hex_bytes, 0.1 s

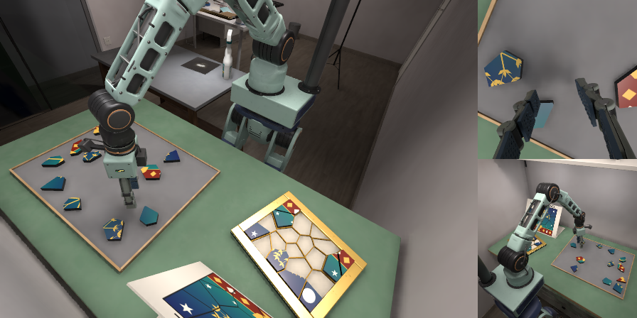R -248 556 380, -8 100 -1, -20 -1 98, 56. Base. Camera 628, 8 71 70, 99 -11 0

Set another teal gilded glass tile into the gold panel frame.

91B88181580180F818989800800800
